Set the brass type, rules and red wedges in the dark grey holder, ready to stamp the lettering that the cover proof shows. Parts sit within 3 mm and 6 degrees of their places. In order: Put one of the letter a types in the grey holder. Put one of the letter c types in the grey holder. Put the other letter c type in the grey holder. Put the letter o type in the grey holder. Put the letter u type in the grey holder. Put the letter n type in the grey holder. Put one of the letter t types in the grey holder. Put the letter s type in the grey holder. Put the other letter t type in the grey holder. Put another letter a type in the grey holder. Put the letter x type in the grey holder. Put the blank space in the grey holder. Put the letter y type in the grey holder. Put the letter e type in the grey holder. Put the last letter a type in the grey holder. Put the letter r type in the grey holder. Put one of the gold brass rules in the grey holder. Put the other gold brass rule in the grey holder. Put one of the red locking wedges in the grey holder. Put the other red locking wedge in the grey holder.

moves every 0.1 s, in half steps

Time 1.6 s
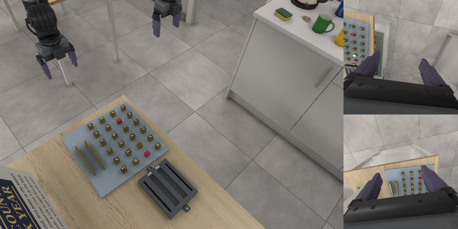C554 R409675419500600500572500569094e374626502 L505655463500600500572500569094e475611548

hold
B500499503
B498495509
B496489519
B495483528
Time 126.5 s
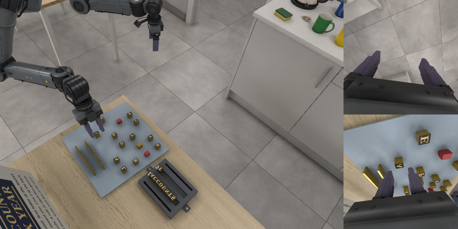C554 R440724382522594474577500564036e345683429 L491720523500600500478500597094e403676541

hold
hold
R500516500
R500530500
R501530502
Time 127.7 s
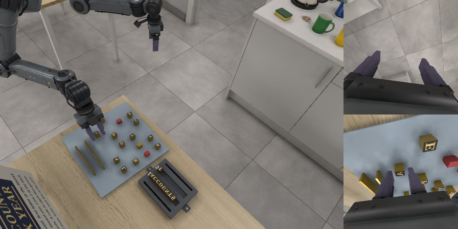C554 R440730382522594474576500565036e348684435 L491720523500600500478500597094e403676541

hold
hold
hold
R500496500
R500484500
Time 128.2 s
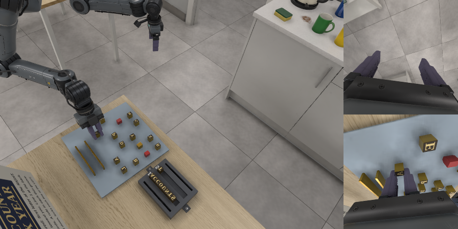C554 R440730382522594474576500565019e348684435 L491720523500600500478500597094e403676541

R503470497
R516456488501500498500
R531448480502498499500
R556454469502498499500
R577468454501498498500
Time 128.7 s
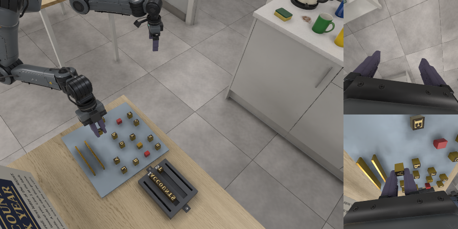C554 R447719378523594475576499565019e355687427 L491720523500600500478500597094e402676541

R585482447501498498500
R587494447
R587498449501500496500
R587498449501498496500
R587500449
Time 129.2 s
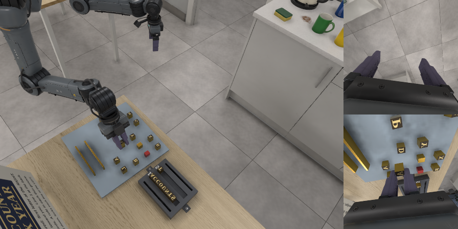C554 R471717364525594477575496566019e383691419 L491720523500600500478500597094e402676541

R587500447501498498500
R586498445501498496500
R587500449
R587500449501498498500
R587498447501498498500
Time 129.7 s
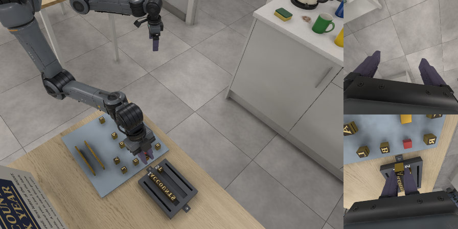C554 R495717350527594479573494568019e409685412 L491720523500600500478500597094e402676541

R585498448501498496500
R574504456
R543524475501498498500
R514540494501498498500
R499538502
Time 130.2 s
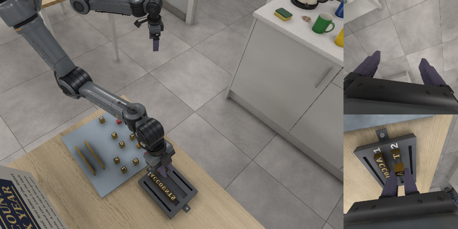C554 R510721341529594481572492569019e424677407 L491720523500600500478500597094e403676541

R498524501
hold
R500502500
hold
hold
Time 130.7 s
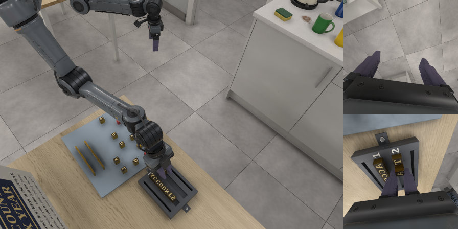C554 R510724341529594481572491569019e424677408 L491720523500600500478500597094e403676541

hold
R500504500
R499508502
R498508501
R496506499
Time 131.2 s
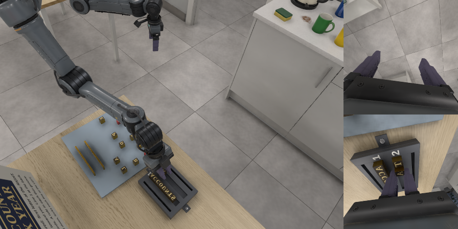C554 R510726341529594481572491569019e424678408 L491720523500600500478500597094e403676541

R496506499497500503500
R498508501494500506500
R499510504491500508500
R499510504494500506500
R499506502496500505500
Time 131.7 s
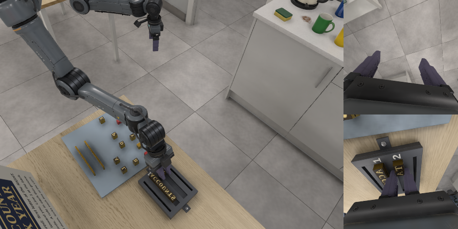C554 R509728342525594476572499569019e422678406 L491720523500600500478500597094e403676541

R499504502
hold
hold
R499502502500500500510
hold
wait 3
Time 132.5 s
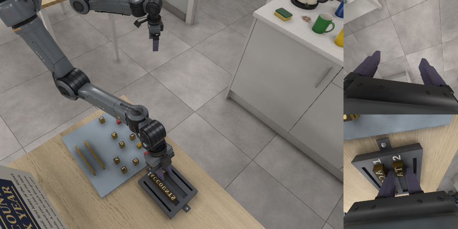C554 R509728342523594475572500569029e422678406 L491720523500600500478500597094e403676541

hold
R501490498
R500476500
R497466510
R492462525500502500500
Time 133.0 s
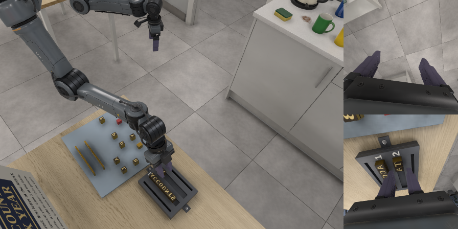C554 R509723343524594475573500569029e421678405 L491720523500600500478500597094e403676541

R484470547500504500500
R473484573500504500500
R469496589500504500507
R468500593
R469500589502502501500
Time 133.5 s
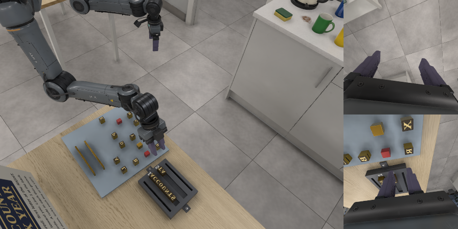C554 R501719365523594474575500566029e408685408 L491720523500600500478500597094e403676541

R471502587502504501500
R475508576
R481518557499504502500
R487522536
R495518515
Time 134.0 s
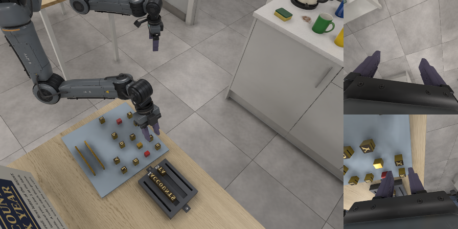C554 R496723380522594473577500564036e398687407 L491720523500600500478500597094e403676541

R499512504
hold
hold
R500500500
hold
R500508500
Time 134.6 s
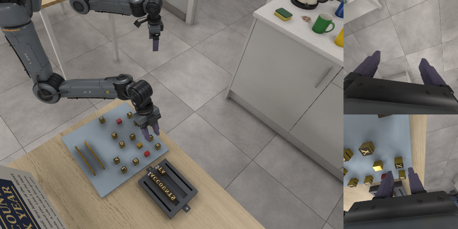C554 R496724380522594473577500564036e398687408 L491720523500600500478500597094e403676541

R500524500
R498530501
R498526501
R500516500
hold
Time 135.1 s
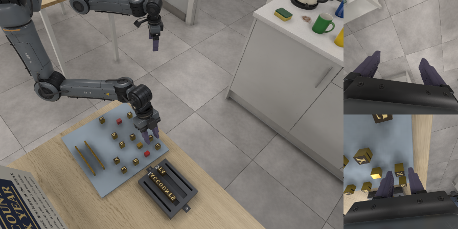C554 R495730381522594474577500564036e397688411 L491720523500600500478500597094e403676541

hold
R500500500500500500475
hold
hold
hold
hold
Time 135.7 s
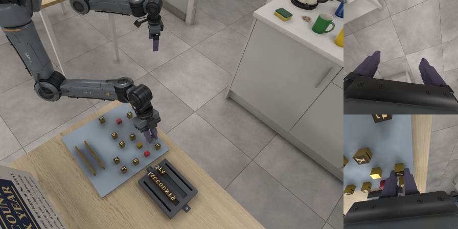C554 R495730381522594474577500564019e397688411 L491720523500600500478500597094e403676541

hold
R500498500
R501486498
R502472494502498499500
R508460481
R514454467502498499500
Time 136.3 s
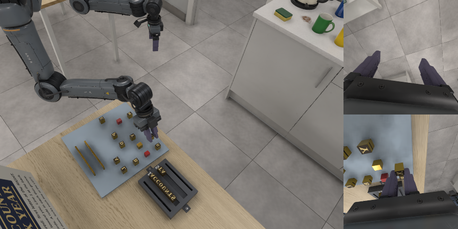C554 R496723378523594475576499565019e399688410 L491720523500600500478500597094e403676541

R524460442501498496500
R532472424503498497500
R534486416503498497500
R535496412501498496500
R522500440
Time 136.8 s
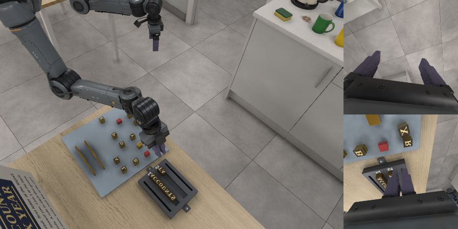C554 R505718357526594478575495566011e412684411 L491720523500600500478500597094e402676541

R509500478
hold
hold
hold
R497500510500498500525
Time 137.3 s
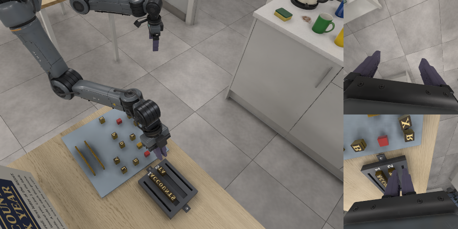C554 R506718356526594478575495566011e414683410 L491720523500600500478500597094e403676541

R492500525
R486502540499494502500
R483502549497488503500
R481504557497486503500
R479510561497488503500
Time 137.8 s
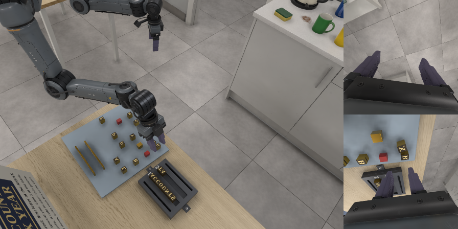C554 R501719369526594478568498573036e407686412 L491720523500600500478500597094e403676541

R484518547498488501500
R491524531498488501500
R495520515499492502500
R498514506
hold
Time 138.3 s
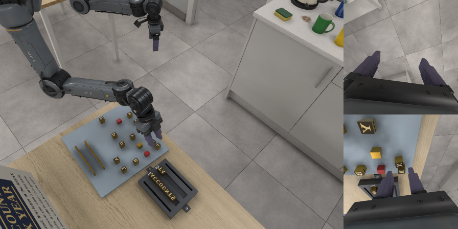C554 R499724375527594479563500578036e401688415 L491720523500600500478500597094e403676541

hold
hold
R500494500500500500489
R500492500
R494500505
R489512509500498500500
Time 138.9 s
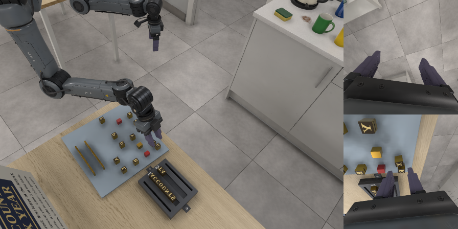C554 R499723375527594479563500578034e401688415 L491720523500600500478500597094e403676541

R488526511
R492534506
R498528501
R500516500
R500506500
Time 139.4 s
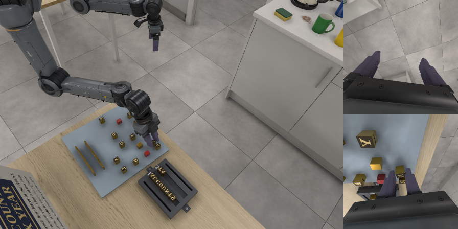C554 R497730377527594479562500578025e399689418 L491720523500600500478500597094e403676541

hold
R500500500500498500486
hold
hold
hold
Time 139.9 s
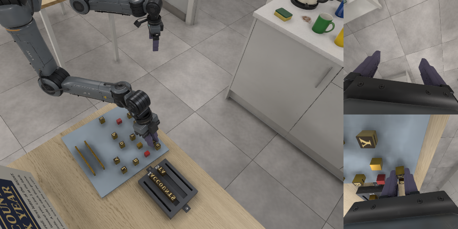C554 R497730377527594479562500579019e399689418 L491720523500600500478500597094e403676541

hold
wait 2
R500496500
R498494499
R494496500
R487498502
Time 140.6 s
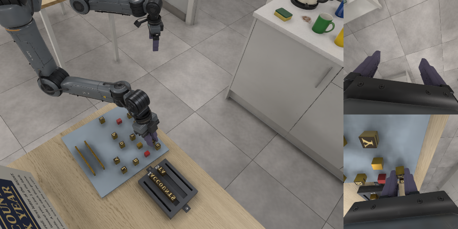C554 R496729377527594479562500579019e398689418 L491720523500600500478500597094e403676541

R484500504
R486500504
R493504502
R498506501500500500510
R500504500500500500506
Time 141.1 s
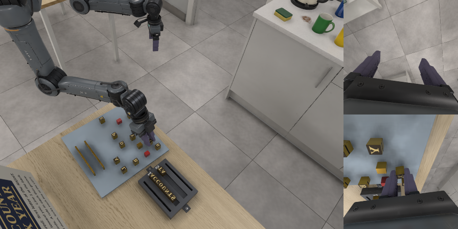C554 R493730377527594479562500579019e395690419 L491720523500600500478500597094e403676541

hold
hold
hold
R500492500
R502484501
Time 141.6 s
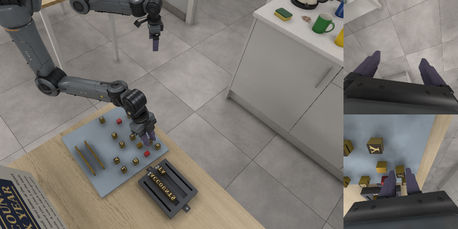C554 R494729377527594479562500579025e396690419 L491720523500600500478500597094e403676541

R505476497
R506472494500500500511
R509480492
R509490492
R506496495
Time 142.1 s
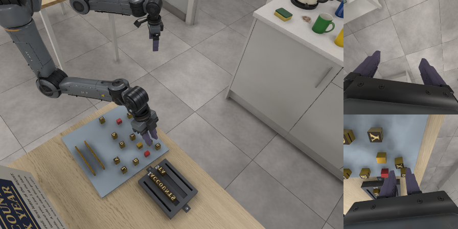C554 R495724376527594479562500579027e398689416 L491720523500600500478500597094e403676541

hold
hold
hold
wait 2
R500516500
R499530502
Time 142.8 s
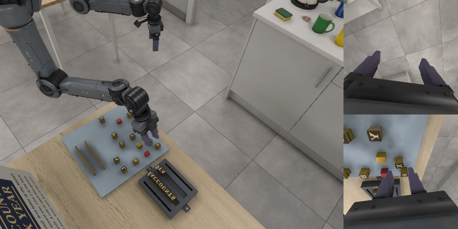C554 R496725375527594479562500579036e398689417 L491720523500600500478500597094e403676541

R499530502
R500520500
R500510500
hold
hold
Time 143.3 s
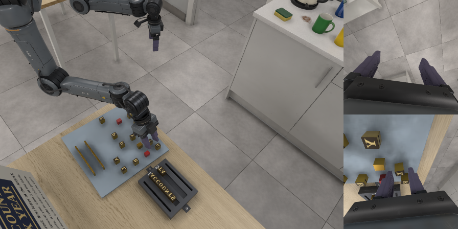C554 R496730376527594479562500579036e398689419 L491720523500600500478500597094e403676541

R500500500500500500475
hold
hold
hold
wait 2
R500498500
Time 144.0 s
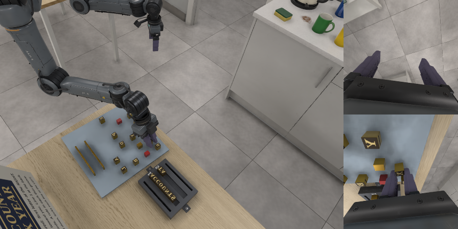C554 R496730376527594479562500579019e398689419 L491720523500600500478500597094e403676541

R500488500500502500500
R501474498
R505458489501504498500
R511448476502504499500
R522452455502506499500
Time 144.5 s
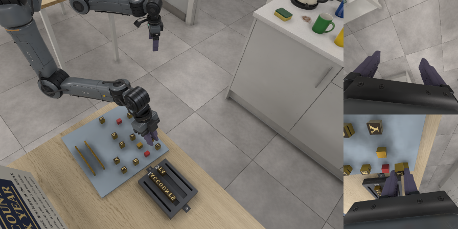C554 R497720372527594479564498577019e400688415 L491720523500600500478500597094e403676541

R531464432503506497500
R535480421503506497500
R537492419501506498500
R538498417501506498500
R536500417503506497500
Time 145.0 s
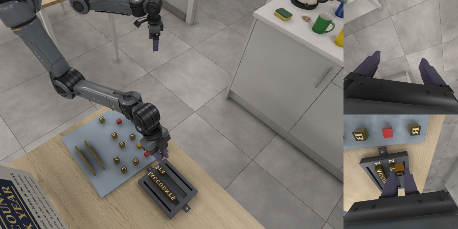C554 R507717350528594480569495573019e416682410 L491720523500600500478500597094e402676541

R534502423503506497500
R532508430501506496500
R520524454501506496500
R508536481501504498500
R501532498501504498500
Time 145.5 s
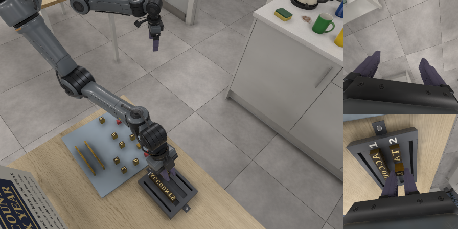C554 R513723338529594481572492569019e427674405 L491720523500600500478500597094e402676541

R499518502
R500506500
hold
hold
hold
R500504500
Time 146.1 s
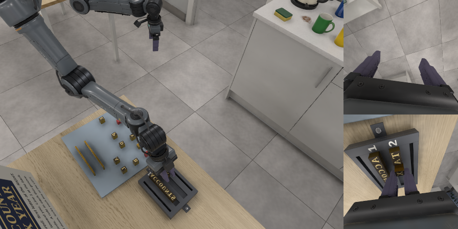C554 R513724338530594481572491569019e427675406 L491720523500600500478500597094e403676541

R498508499
R498508499
R496506499498500501500
R496506499497500503500
R498506499496500505500
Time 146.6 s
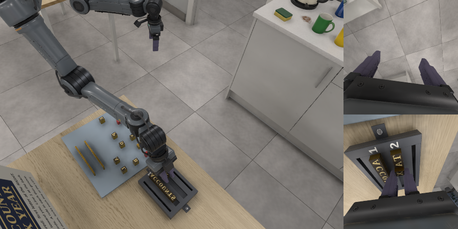C554 R512726338528594479572493569019e426675406 L491720523500600500478500597094e403676541

R499510502494500506500
R499512504491500508500
R497510503494500506500
hold
hold
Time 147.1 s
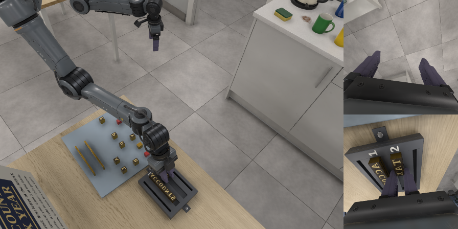C554 R512728339524594475573500569019e426675404 L491720523500600500478500597094e403676541

hold
R500502500500500500510
hold
hold
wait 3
R500496500
